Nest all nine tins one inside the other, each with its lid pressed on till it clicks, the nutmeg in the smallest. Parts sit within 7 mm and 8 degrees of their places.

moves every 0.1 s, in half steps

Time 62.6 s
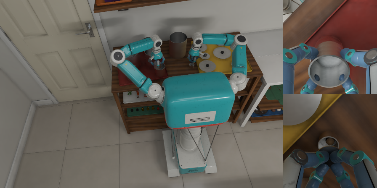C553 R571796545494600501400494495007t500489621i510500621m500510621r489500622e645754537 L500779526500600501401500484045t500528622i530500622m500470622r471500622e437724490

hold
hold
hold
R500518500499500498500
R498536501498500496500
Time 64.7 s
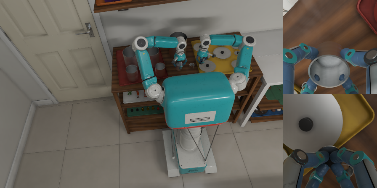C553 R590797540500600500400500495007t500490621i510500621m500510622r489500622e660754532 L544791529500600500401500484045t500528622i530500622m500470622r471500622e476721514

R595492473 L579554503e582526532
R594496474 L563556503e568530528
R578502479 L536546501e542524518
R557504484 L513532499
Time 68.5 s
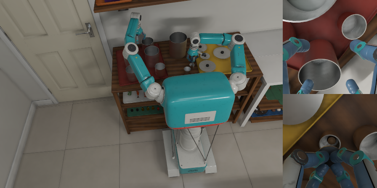C553 R570796546500600499400500495007t500490621i510500621m500510622r489500622e640753538 L462768591496599513400496505076t500544623i544500623m500455623r456500623e457734515

L429530542505504502500
L437556536506506504500
L450568526505506502500
L474566515503504501500
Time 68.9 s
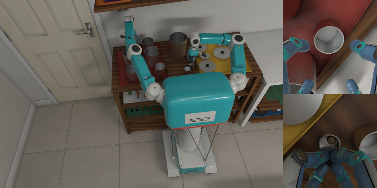C553 R570796546500600499400500495007t500490621i510500621m500510622r489500622e640753538 L449779599496599516401494509076t500544623i544500623m500455623r456500623e461744521

L490544507
L497516499
L501498497500500500500
hold
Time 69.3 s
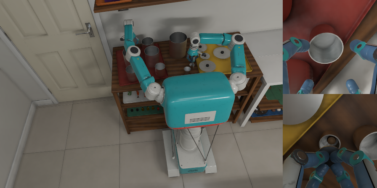C553 R570796546500600499400500495007t500490621i510500621m500510622r489500622e640753538 L447785600496599516401494509076t500544623i544500623m500455623r456500623e459746521

hold
R501500497 L500500500
R503516496500500504500 L500516500497500499500
R505534496502500508500 L499536498495500498500
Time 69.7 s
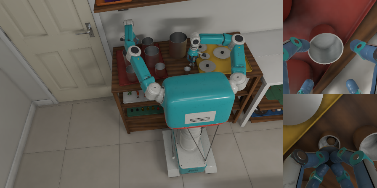C553 R570798545499600499400499495007t500490621i510500621m500510622r489500622e641754538 L447786600496599515401494509076t500544623i544500623m500455623r456500623e460747522

R505536496501500506500 L500552500495500498500
R500526496 L499554498496500500500
R499518498 L499544498
R501514497e501508502 L499528498e489506496
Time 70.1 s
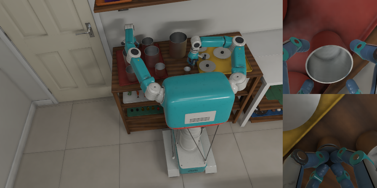C553 R570804545496600499400496495007t500490621i510500621m500510622r489500622e644759538 L447797600496599512401495510076t500544623i544500623m500455623r456500623e458753523

R501512497501500497500 L501514497
R499514498500500496500t500522484i470500476m500468473r531500475
R499520498499500494500t500525481i467500471m500465468r534500470
R501526497500500496500t500526479i464500466m500463464r537500465
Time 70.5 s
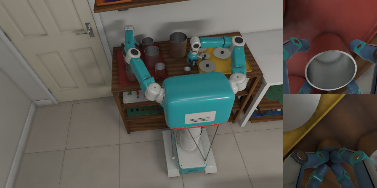C553 R570806545498600500400498495007t500490621i510500621m500510621r489500621e642759538 L447800600496599512401495510076t500544623i544500623m500455623r456500623e457753522

R501526497t500528477i463500463m500462462r538500462
hold
hold
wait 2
L499496503
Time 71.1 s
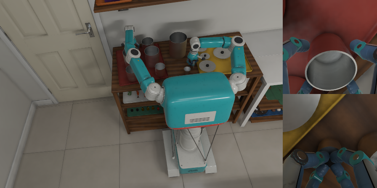C553 R570806545499600501400499495007t500490621i510500621m500510621r490500621e642759539 L447800600496599512401495510076t500544623i544500623m500455623r456500623e458753522

L497496504
L499498503
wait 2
R502526499 Lt500492500i492500500m500508500r508500500
R502524499 L500500500t500488500i488500500m500512500r512500500
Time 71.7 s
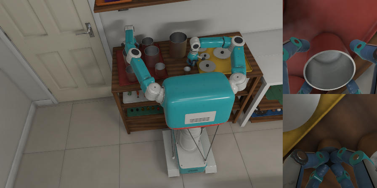C553 R570806545499600501400499495007t500490621i510500621m500510621r490500621e642759539 L447800601496599512401495510074t500543623i543500623m500456623r456500623e459753523

R502510499498500496500 Lt500489500m500512500r512500500
R502490499 Lt500492499i488500498m500512498r512500498
R501462497 Lt500480493i470500489m500530489r530500489
R497434495t500526480i465500467m500464466r536500466 L500496500t500468485i455500475m500545475r544500475
